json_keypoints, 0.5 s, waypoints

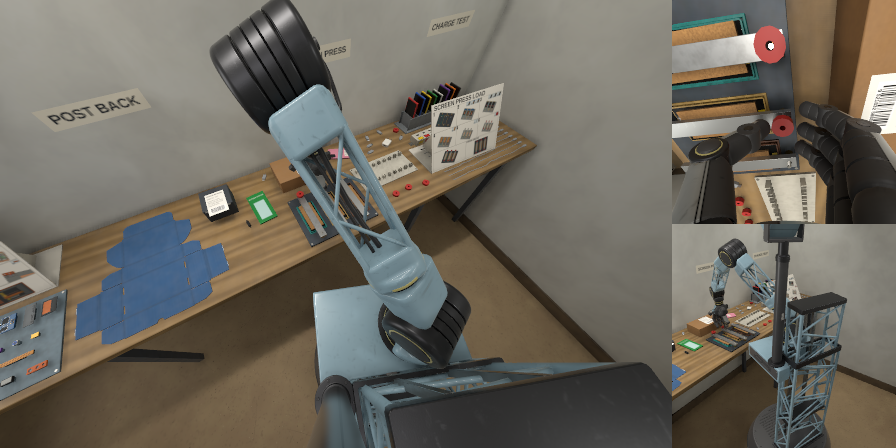R 677 169 67, 2 -10 -99, 98 19 0, 36, tips 0 -31 175, 30 28 178, 0 29 178, -30 28 177. Base. Camera 8 194 805, 52 -7 -85, -14 -99 0
{"arm": {"points": [674.3, 181.7, 185.9, 649.3, 163.8, 66.6, 704.3, 174.4, 66.6], "thumb": [0.0, -30.9, 175.4], "index": [30.3, 27.7, 177.5], "middle": [0.0, 28.5, 177.8], "ring": [-30.3, 27.7, 177.5]}, "base": [0.0, 0.0, 0.000]}

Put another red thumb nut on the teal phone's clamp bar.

{"arm": {"points": [673.5, 183.0, 185.8, 647.7, 165.0, 66.4, 704.3, 175.9, 66.5], "thumb": [0.0, -31.2, 174.6], "index": [30.3, 28.8, 178.0], "middle": [0.0, 29.6, 177.8], "ring": [-30.3, 28.8, 178.0]}, "base": [-0.1, 0.0, 0.000]}
